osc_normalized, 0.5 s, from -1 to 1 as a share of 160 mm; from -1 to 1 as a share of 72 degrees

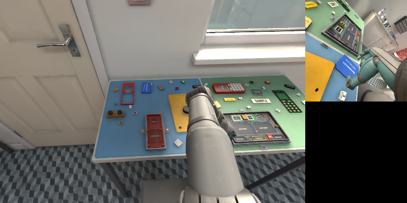R 276 -97 830, 0 0 -100, -29 -96 0, 39, tips 12 4 96, 12 75 97, 6 37 62. Base. Head -3 48. Camera 18 155 1326, 67 -4 -74, -5 -100 0

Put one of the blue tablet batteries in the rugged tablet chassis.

[0.016, -0.011, -0.045, -0.001, -0.001, -0.015, 0.03, 0.000, 0.000, 0.000, 0.000, 0.000, 0.000, 0.000, 0.000, 0.000, 0.000, 0.000, 0.000, 0.000, 0.000]
